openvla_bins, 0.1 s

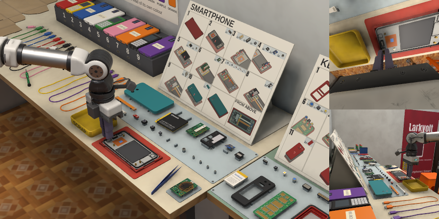R -161 67 1554, 5 82 56, 64 41 -65, 7. Camera 949, -5 -83 -56

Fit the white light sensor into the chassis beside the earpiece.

128 129 129 128 128 128 0
